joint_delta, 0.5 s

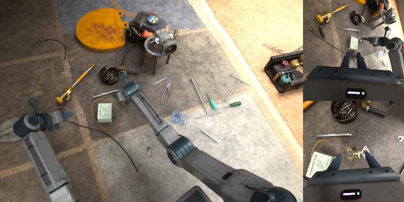R joints 47 2 46 -5 -67 -167, 838 -279 73, 44 -10 -89, -23 -97 0, 74. L joints 54 -6 54 38 -87 166, 810 36 240, 24 -68 -70, -46 -71 53, 21. Torso joints 25. Camera 228 87 1167, 39 -36 -85, -61 -79 6

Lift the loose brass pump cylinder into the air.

R534502368500598501500 L500500500500500500494
